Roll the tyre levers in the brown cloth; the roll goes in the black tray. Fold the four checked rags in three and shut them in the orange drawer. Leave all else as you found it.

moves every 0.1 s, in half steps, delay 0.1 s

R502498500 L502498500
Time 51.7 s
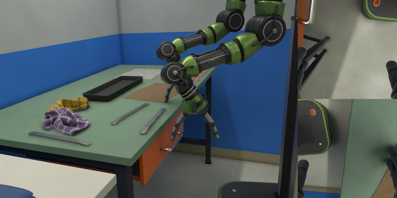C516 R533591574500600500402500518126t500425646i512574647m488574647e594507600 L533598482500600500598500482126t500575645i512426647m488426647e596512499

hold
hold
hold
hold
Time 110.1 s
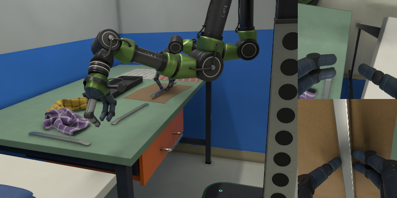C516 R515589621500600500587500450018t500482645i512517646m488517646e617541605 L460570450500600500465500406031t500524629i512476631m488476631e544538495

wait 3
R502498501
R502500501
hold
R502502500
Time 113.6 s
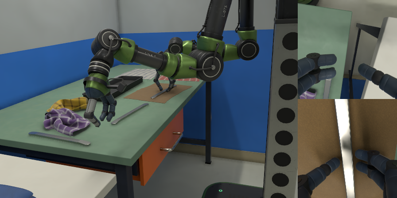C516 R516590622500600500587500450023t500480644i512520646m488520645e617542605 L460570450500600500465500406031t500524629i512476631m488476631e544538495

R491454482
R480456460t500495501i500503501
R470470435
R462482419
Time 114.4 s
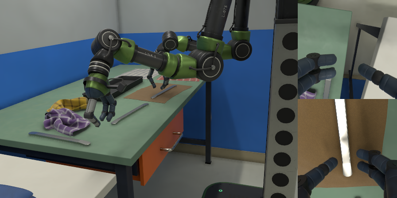C516 R505582602500600500587500450031t500475645i512523647m488524646e605542605 L460570450500600500465500406031t500524629i512476631m488476631e544538495

R455498408
R457498408
R457496408
R457496408
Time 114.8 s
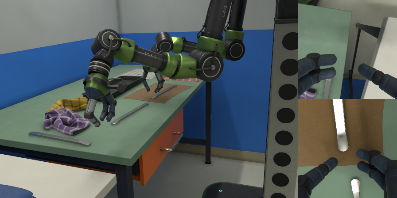C516 R498582587500600501587500450031t500475645i512523647m488524646e595540601 L460570450500600500465500406031t500524629i512476631m488476631e544538495

R455496408498498500500
R455496408
R455496408
R457496408
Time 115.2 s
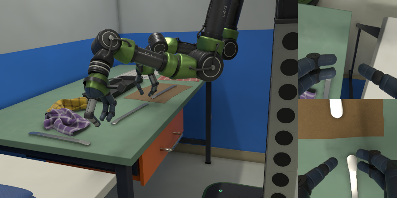C516 R491581573500600500587500451031t500475645i512523647m488524646e587539597 L460570450500600500465500406031t500524629i512476631m488476631e544538495

R457498408
R455500410
R455508410
R456518414
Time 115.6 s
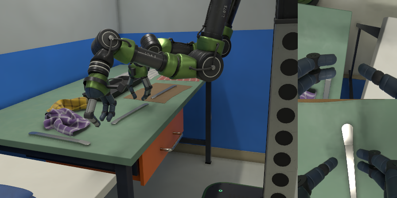C516 R483582558501600500587500451031t500475645i512523647m488524646e577534589 L460570450500600500465500406031t500524629i512476631m488476631e544538495

R461524423
R467524434
R475520448
R483514465
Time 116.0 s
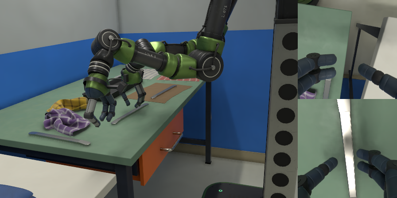C516 R476586544501600500587499451031t500475645i512523647m488524646e566527580 L460570450500600500465500406031t500524629i512476631m488476631e544538495

R491508480
hold
hold
hold
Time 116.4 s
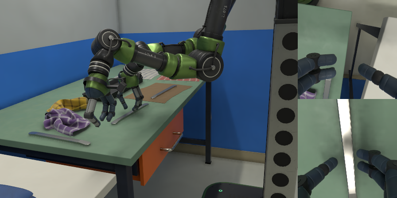C516 R475587542500600500587500451031t500475645i512523647m488524646e564525578 L460570450500600500465500406031t500524629i512476631m488476631e544538495

hold
R502500500
R502504500
R502508501
R504512501
R504514501
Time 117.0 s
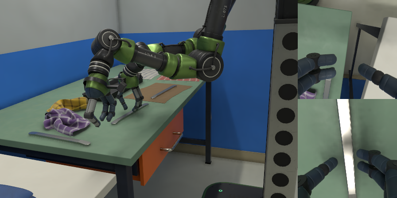C516 R475588542500600500587500451031t500475645i512523647m488524646e564525578 L460570450500600500465500406031t500524629i512476631m488476631e544538495

R504516501
R504512499
R502508500
hold
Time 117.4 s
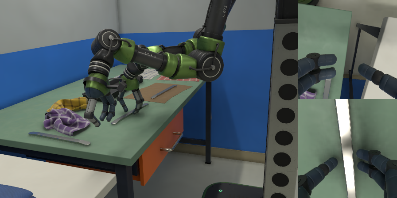C516 R475591542500600500587500451031t500475645i512523647m488524646e564525578 L460570450500600500465500406031t500524629i512476631m488476631e544538495

hold
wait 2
Rt500505500i500495500m500495500
hold
Ri500495500m500495500
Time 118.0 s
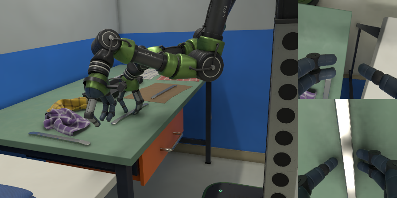C516 R475591542500600500587500451027t500478645i512521647m488522647e564525578 L460570450500600500465500406031t500524629i512476631m488476631e544538495

Rt500505500i500498500m500495500
Ri500500499m500501500
Rt500502500i500501500m500501500
Rt500502499i500496499m500496499
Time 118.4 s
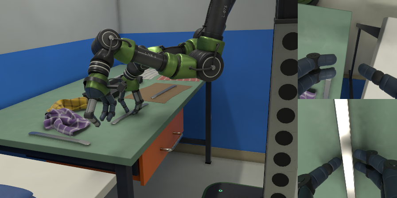C516 R475591541500600500587500451021t500482646i512520646m488520647e564525578 L460570450500600500465500406031t500524629i512476631m488476631e544538495

Rt500503499i500495499
Rm500495499
Rt500503499
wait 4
R506500501
R510500500
R516500496500498500500
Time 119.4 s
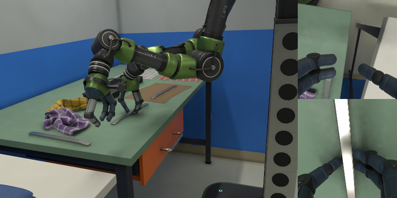C516 R475591541500600500587500451019t500482645i512518646m488518647e564525578 L460570450500600500465500406031t500524629i512476631m488476631e544538495

R523500494500496500500
R533500490
R538500487500494500500
R542500486
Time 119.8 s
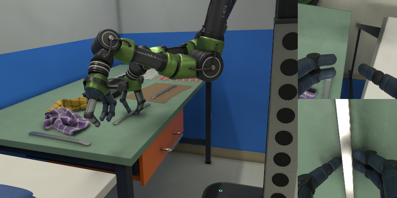C516 R478591540500600500588500452019t500481645i512517646m488517647e567527578 L460570450500600500465500406031t500524629i512476631m488476631e544538495

R544500485500494500500
R546500485500494500500
R546500485500494500500
R546500485500494500500
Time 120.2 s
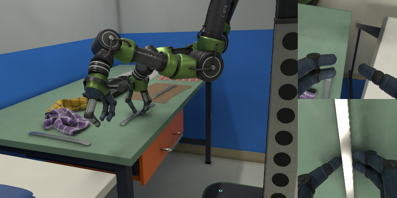C516 R484591538500600500589500455019t500481645i512517646m488517647e571529579 L460570450500600500465500406031t500524629i512476631m488476631e544538495

R546500485500494500500
R546500485500494500500
R546500485500494500500
R546500485500494500500
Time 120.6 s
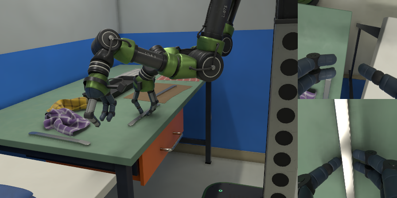C516 R491591536500600500591500458019t500481645i512517646m488517647e576532580 L460570450500600500465500406031t500524629i512476631m488476631e544538495

R546500487500494500500
R547500489
R548500492500496500500
R547500499
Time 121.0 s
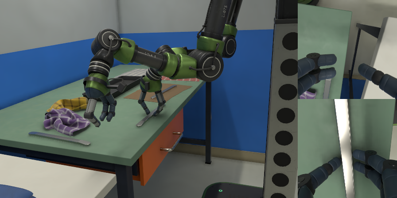C516 R499591533500600500592500461019t500481645i512517646m488517647e582535582 L460570450500600500465500406031t500524629i512476631m488476631e544538495

R547500505
R546500511
R545500514
R545500514
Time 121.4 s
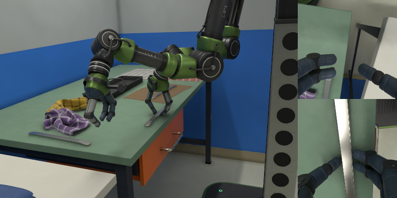C516 R505591533500600500592500462019t500481645i512517646m488517647e586536584 L460570450500600500465500406031t500524629i512476631m488476631e544538495

R545500514
R540500513
R533500510
R524500506
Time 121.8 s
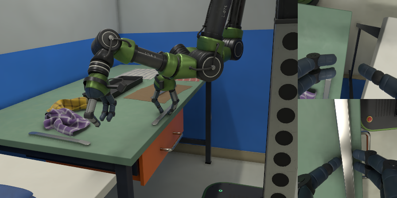C516 R512591535500600500592500462019t500481645i512517646m488517647e591538588 L460570450500600500465500406031t500524629i512476631m488476631e544538495

R517500504t500505498i500499500m500499499
R511500503
hold
hold
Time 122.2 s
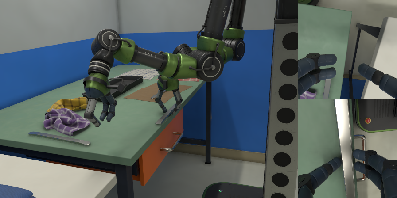C516 R515591536500600500592500462018t500482645i512518646m488518646e594539590 L460570450500600500465500406031t500524629i512476631m488476631e544538495

hold
R504500501
hold
R506500499
R508500498
R510500498500498502500
R510500498501498506500
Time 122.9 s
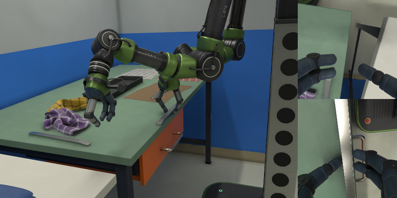C516 R516591536500600500592500462018t500483645i512518646m488518646e594539590 L460570450500600500465500406031t500524629i512476631m488476631e544538495

R508502498503500512500t500503499i500497499m500497500
R508504498506500515500
R506504501507500519500
R506504501509500520500
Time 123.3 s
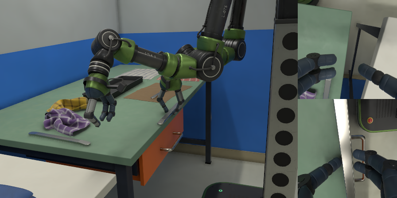C516 R517591536495600502592505462018t500482645i512517646m488517646e595539591 L460570450500600500465500406031t500524629i512476631m488476631e544538495

R504506501509500520500
R504506499509500520500
R504506499507500519500
R504504501506500515500
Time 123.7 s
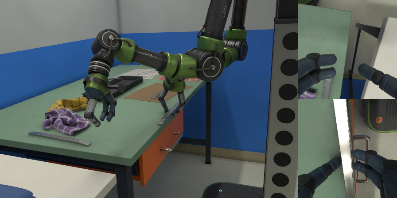C516 R517592536484598507591517463019t500481645i512518646m488518647e598540591 L460570450500600500465500406031t500524629i512476631m488476631e544538495

R502504501505500511500
R502504501
R502504501501500504500
hold
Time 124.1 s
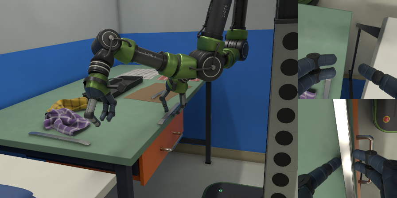C516 R517592536477597510590525463019t500481645i512518646m488518647e599540592 L460570450500600500465500406031t500524629i512476631m488476631e544538495

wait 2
Rt500510497i500494499m500494498
Rt500515494i500490497m500490496
hold
Rt500516494i500489497m500489497
Ri500489496m500489496
Rt500517494i500488496m500488496
Rt500517493i500487496m500487496
hold
Rt500519492i500486495m500486495
hold
Rt500520491i500485494m500485494
hold
Rt500521491i500484494m500484494
R500500502
R500498502
R500496502
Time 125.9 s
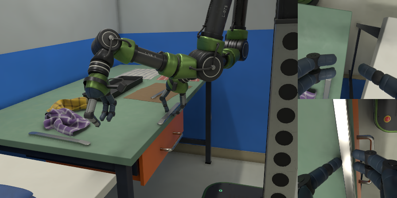C516 R517592536476597509590526464017t500483644i512517646m488517646e599540592 L460570450500600500465500406031t500524629i512476631m488476631e544538495

R499490502
R497488505
R494486508500502498500i500485494m500484494
R492484508499500496500
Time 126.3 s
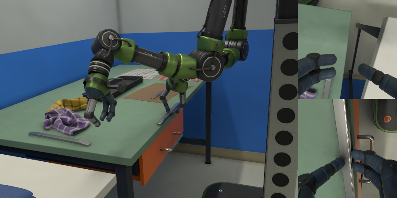C516 R517591536476597510590526464011t500487643i512515646m488515646e599540592 L460570450500600500465500406031t500524629i512476631m488476631e544538495

R492484508497500497500
R490486509497500497500t500506498i500492498m500493497
R492486508497500497500t500507498m500492497
R494488508499500496500t500491507i500504504m500503504
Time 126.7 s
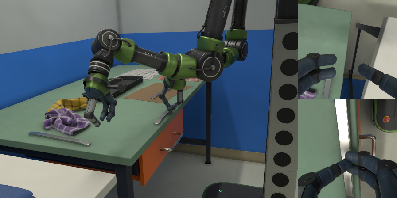C516 R515588537478597508590523463000t500499638i512505643m488504642e598540592 L460570450500600500465500406031t500524629i512476631m488476631e544538495

Rt500492507i500503504m500503504
Rt500495505i500501503m500501503
Rt500501502i500497501m500497501
Rt500501499i500499499m500499499
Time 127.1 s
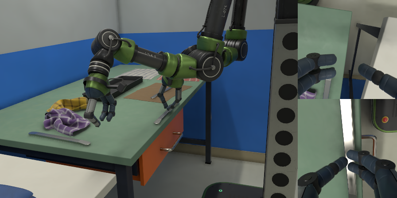C516 R514587538480598508590522463000t500492645i512507647m488507646e598540592 L460570450500600500465500406031t500524629i512476631m488476631e544538495

Rt500498499i500502499m500502499
R502500500500500498500t500490500i500510500m500510500
R502500500497500497500t500485501i500515501m500516501
R500500500496500493500t500486501i500514501m500515501
